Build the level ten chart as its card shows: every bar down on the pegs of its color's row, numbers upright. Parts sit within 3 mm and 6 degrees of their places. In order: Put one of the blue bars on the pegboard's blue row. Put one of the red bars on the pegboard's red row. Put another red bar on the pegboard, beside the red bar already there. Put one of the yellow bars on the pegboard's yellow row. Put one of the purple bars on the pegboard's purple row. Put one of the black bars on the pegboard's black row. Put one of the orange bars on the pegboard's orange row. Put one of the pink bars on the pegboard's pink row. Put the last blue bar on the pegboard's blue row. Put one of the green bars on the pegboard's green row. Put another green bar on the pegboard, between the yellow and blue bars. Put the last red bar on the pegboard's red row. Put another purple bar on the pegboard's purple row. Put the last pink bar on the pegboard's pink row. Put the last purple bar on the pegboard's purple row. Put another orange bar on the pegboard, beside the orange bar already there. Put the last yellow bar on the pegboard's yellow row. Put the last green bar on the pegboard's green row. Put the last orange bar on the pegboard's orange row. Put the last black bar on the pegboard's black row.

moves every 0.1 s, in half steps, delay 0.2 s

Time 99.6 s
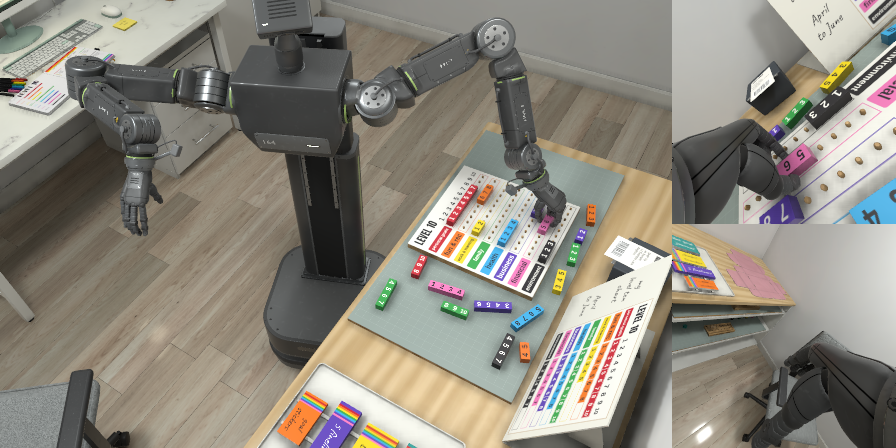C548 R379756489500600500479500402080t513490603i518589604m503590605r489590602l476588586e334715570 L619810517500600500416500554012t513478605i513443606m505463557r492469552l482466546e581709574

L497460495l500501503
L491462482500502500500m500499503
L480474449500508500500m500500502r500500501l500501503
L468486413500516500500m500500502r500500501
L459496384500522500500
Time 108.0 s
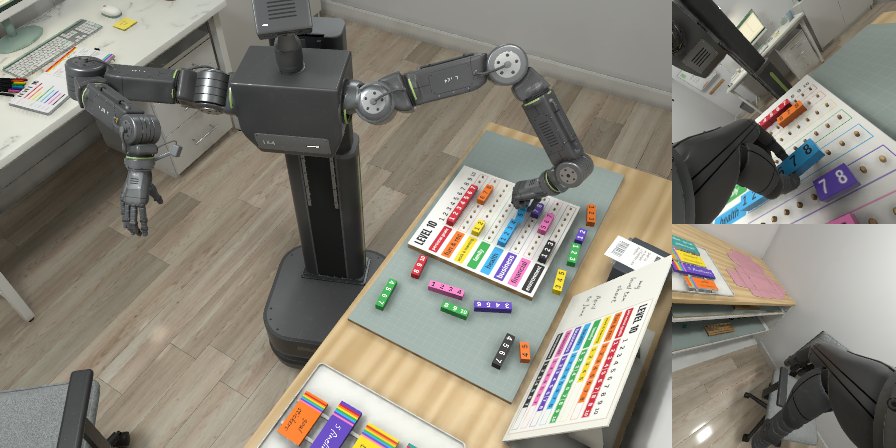C548 R379756489500600500479500402080t513490603i518589604m503590605r489590602l476588586e334716570 L605805528499600498586500448008t513476604i513447605m506463558r492469552l483467547e586713554

hold
hold
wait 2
L497500503
L497504503
L496506502
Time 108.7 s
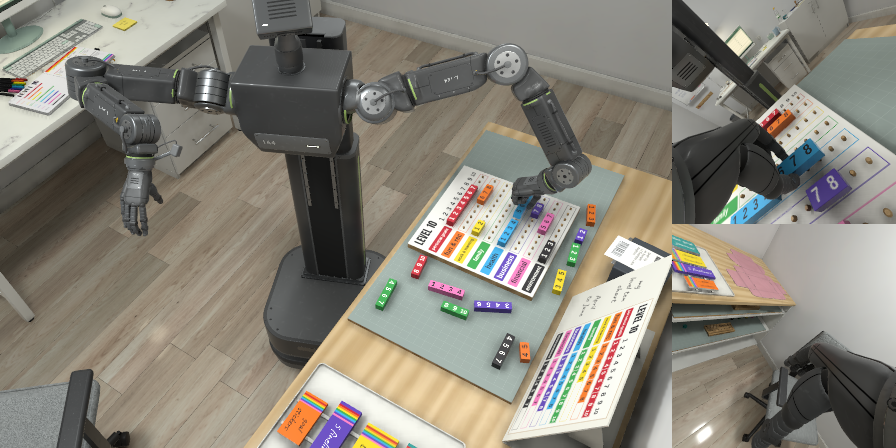C548 R379756489500600500479500402080t513490603i518589604m503590605r489590602l476588586e334716570 L605806529500600500584500445008t513476604i513447605m506463558r492469552l483467547e586713553

L496510502
L497512500
L499512502
L500512500
L499512502
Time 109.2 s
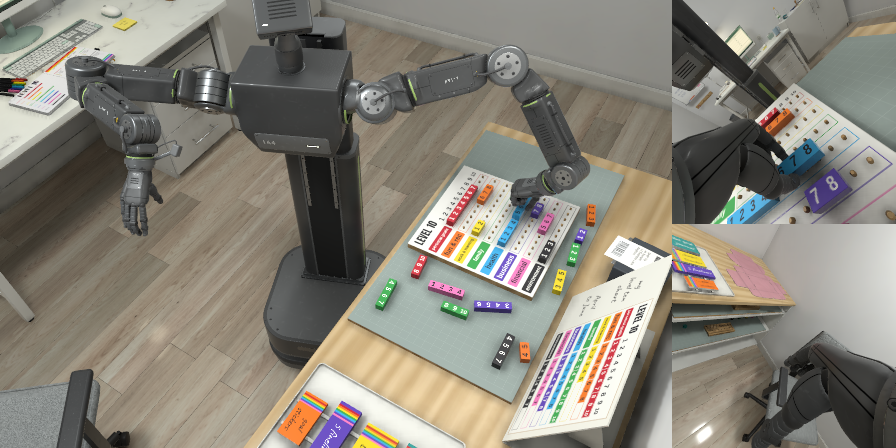C548 R379756489500600500479500402080t513490603i518589604m503590605r489590602l476588586e334716570 L605808529500600500584500445008t513476604i513447605m506463558r492469552l483467547e586714553

L499512502
L499512502
L499512502
hold
hold
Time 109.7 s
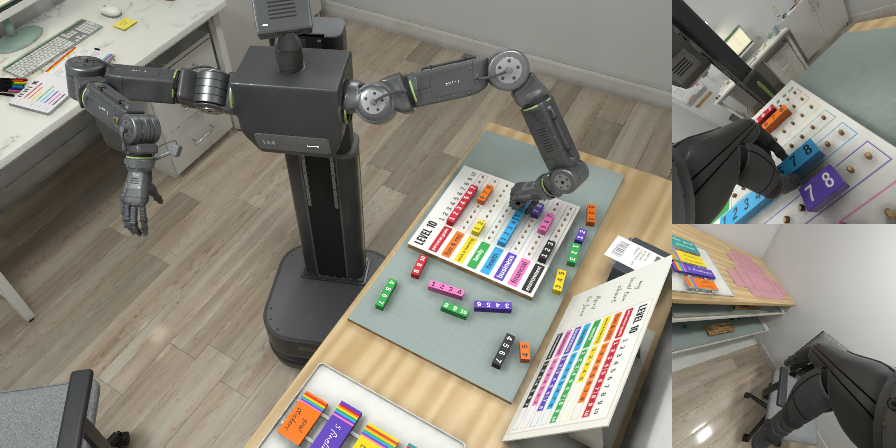C548 R379756489500600500479500402080t513490603i518589604m503590605r489590602l476588586e334716570 L605811529500600500584500445008t513476604i513447605m506463558r492469552l483467547e587716551

hold
Lt501495499i501505499r500501500
Lt500498500i500501500r500501500
Lt500501500i500499500r500499500
Lt500501500i500499500r500499500
Lt500502500i500498500
L499498502t500502500i500498500
hold
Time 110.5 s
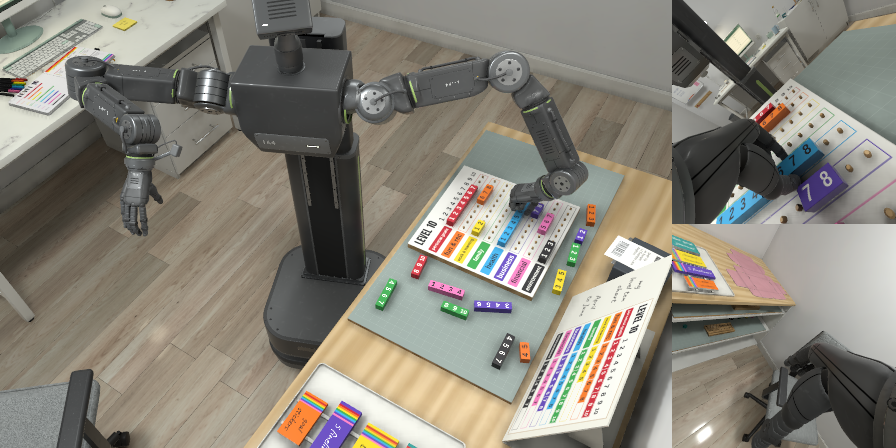C548 R379756489500600500479500402080t513490603i518589604m503590605r489590602l476588586e334716570 L605811529500600500584500445010t512477605i513446605m506463558r492469552l483467547e587716551

Lt500502500
hold
L499496502
L499494502t501502500
L499492502
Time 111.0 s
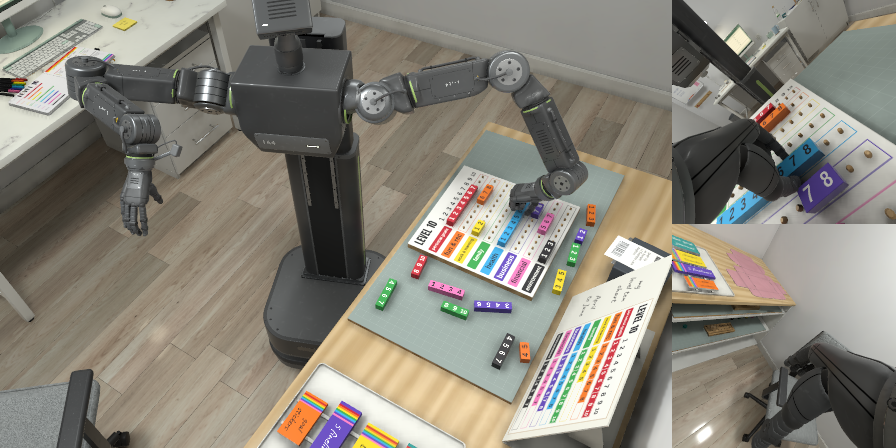C548 R379756489500600500479500402080t513490603i518589604m503590605r489590602l476588586e334716570 L605811529500600500584500445012t512478604i513444605m506463558r492469552l483467547e587716551

L500488503t500501500
L500476503
L497466503t500499500i500499500m500500501l500500501
L491462498m500500502r500499501
L476466488m500501503
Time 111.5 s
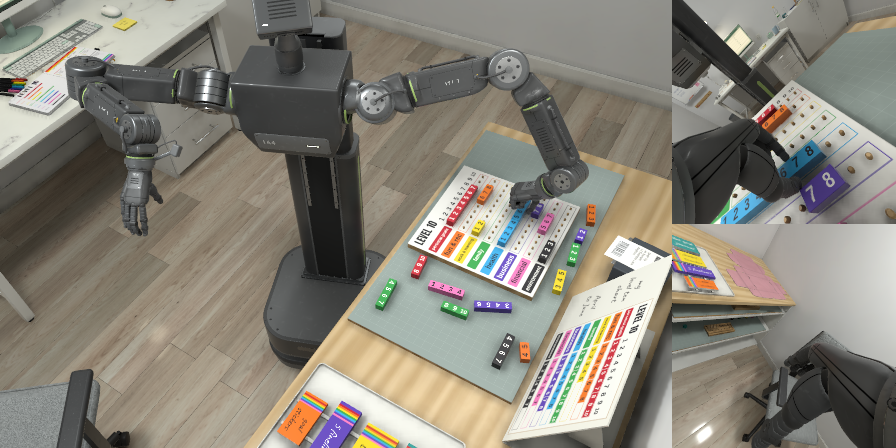C548 R379756489500600500479500402080t513490603i518589604m503590605r489590602l476588586e334716570 L605807529500600500584500445014t513480604i513444605m506463559r492469552l483467547e586714553

L445476467m500500502l500500502
L410488443500498500500m500500502r500499501
L383496425500496500500
L369500416
L362500413499494502500r500499501
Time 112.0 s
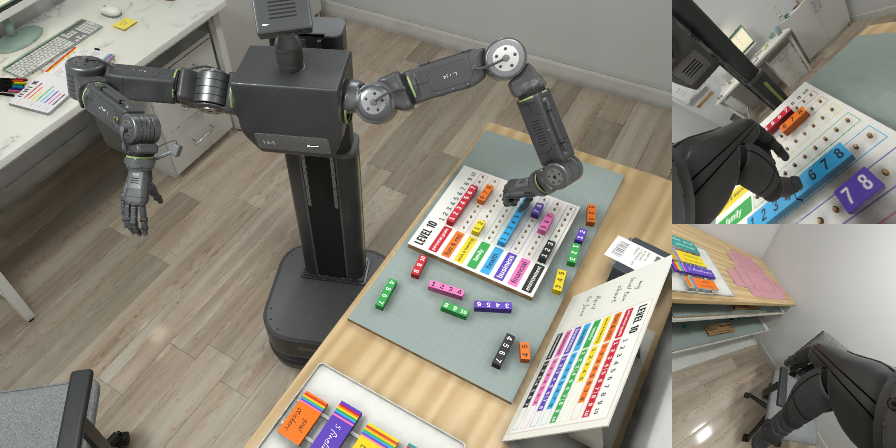C548 R379756489500600500479500402080t513490603i518589604m503590605r489590602l476588586e334716570 L594803523501600500584500446013t513479604i513443605m506463562r492468554l482467550e585710554

L360500412
L360498412499494502500
L360498412
L360498412499494502500
L360500412497494503500
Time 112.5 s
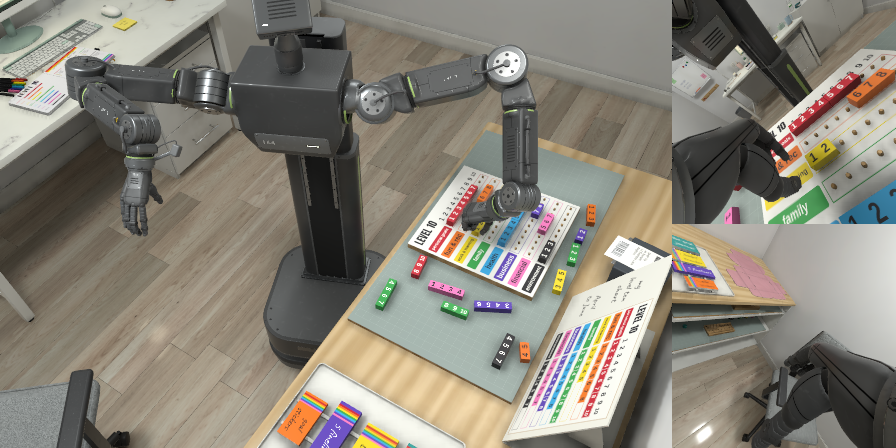C548 R379756489500600500479500402080t513490603i518589604m503590605r489590602l476588586e334716569 L562803502501600501586499449013t513479604i513443605m506463562r492467555l482467550e587716546

L360500412497494503500
L360500412497494503500
L362500413
L365502415499494502500
L383502425
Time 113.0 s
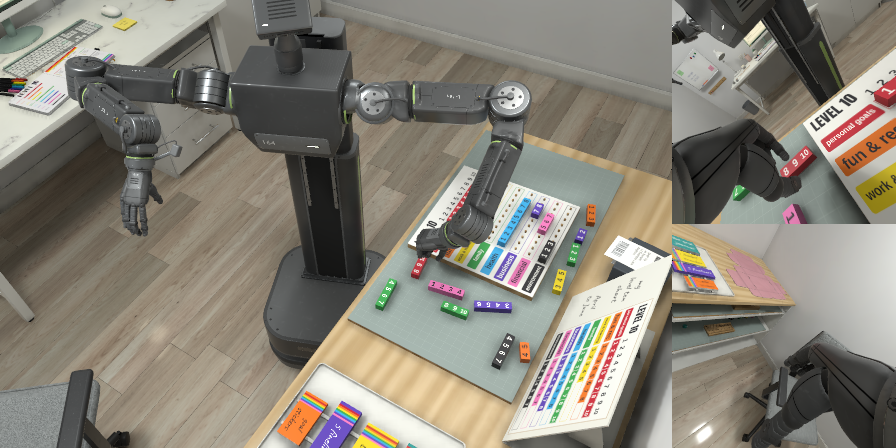C548 R379756489500600500479500402080t513490603i518589604m503590605r489590602l476588586e334716570 L535803484501600500587500451013t513479604i513443605m506463562r492467555l482467550e585735528

L404502440
L437502463
L464502480497498500500
hold
hold
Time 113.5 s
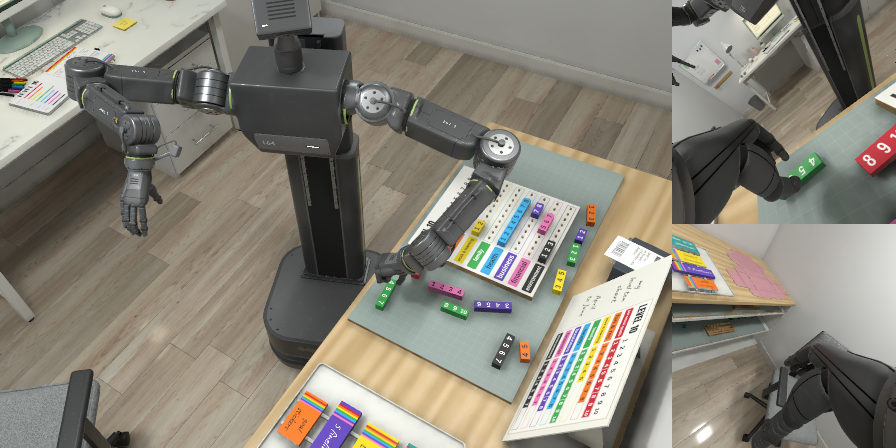C548 R378757489500600500479500402080t513490603i518589604m503590605r489590602l476588586e334716570 L513804470501600501588500453013t513479604i513443605m506463562r492467555l482467550e577749513

hold
hold
L499518502t500503500i500497500
L496538502499498502500
L496550502
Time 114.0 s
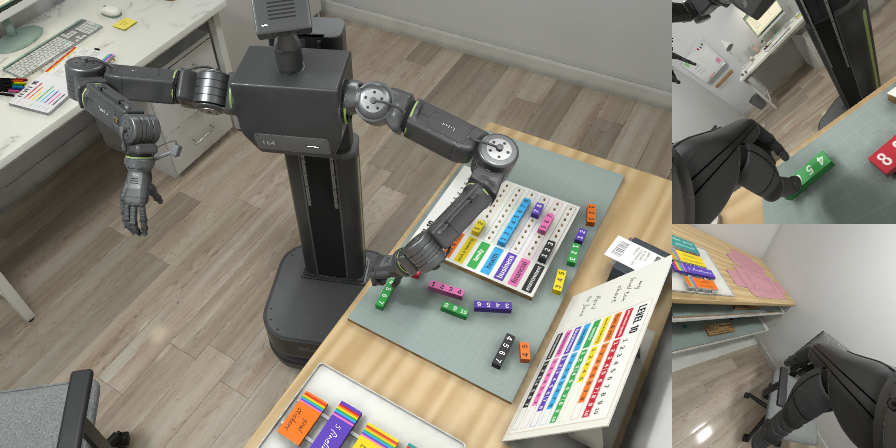C548 R378756489500600500479500402080t513490603i518589604m503590605r489590602l476588586e334716570 L512806470501600500589499454015t513480604i513442605m506463562r492467555l482467550e577749513

L499548502
L500538503500500500500
L500526503
L500514503
hold
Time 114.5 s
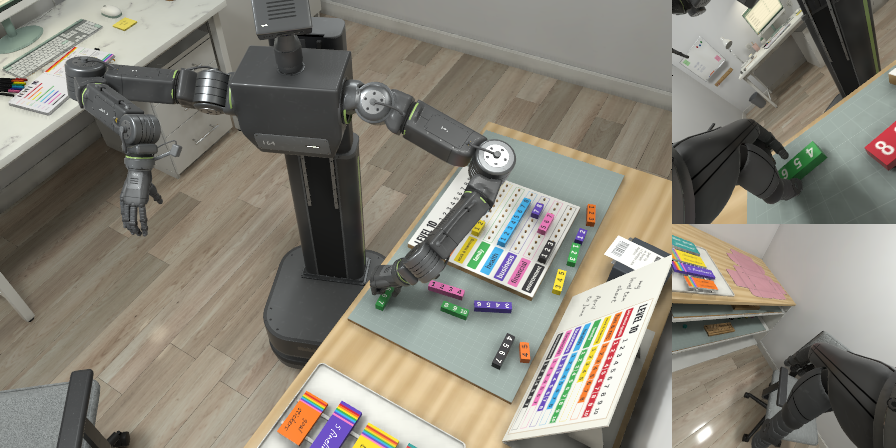C548 R378756489500600500479500402080t513490603i518589604m503590605r489590602l476588586e334716570 L512814470500600500589500454017t513482604i513440605m506463562r492467555l482467550e576753513

hold
hold
L500500500t500496500i500503500
Lt500494500i500505500
L499502502
L500502503t500495500i500505500
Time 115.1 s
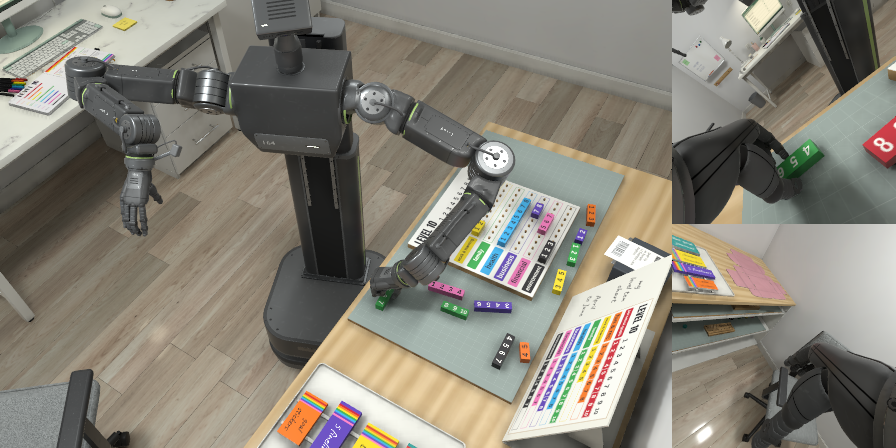C548 R378756489500600500479500402080t513490603i518589604m503590605r489590602l476588586e334716570 L512815470500600500589500454013t513479604i513442605m506463562r492467555l482467550e576753513

L500502503t500496500i500504500
Lt500497499i500504499
Lt501493498i501508498m500500498r500499498l500500498
Lm500500497r500500497
Lt500492498i501509498l501500498
Lm500500498r500502499l501500498
